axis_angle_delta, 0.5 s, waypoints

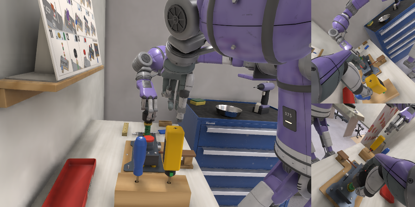R 458 -214 159, 0 0 -100, -16 99 0, 44, tips 15 17 124, 24 76 125, 6 76 125, -10 42 56. L 429 74 272, 0 0 -100, 8 100 0, 66, tips 15 -6 124, 24 -87 125, 6 -87 125, -10 -40 66. Base. Camera 552 501 403, -16 -95 -26, -99 14 9

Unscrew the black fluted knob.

right position: 0.0 0.0 0.1; rotation: -0.01 0.00 1.00 23.0; gripper: 4.8; thumb: 0.1 -0.2 0.0; index: 0.0 0.3 0.0; middle: 0.0 0.2 0.0; ring: 0.0 -0.1 0.1
left position: 0.0 0.0 0.0; gripper: 6.7; thumb: 0.0 0.0 0.0; index: 0.0 0.0 0.0; middle: 0.0 0.0 0.0; ring: 0.0 0.0 -0.1
base: 0.0 0.0 0.0
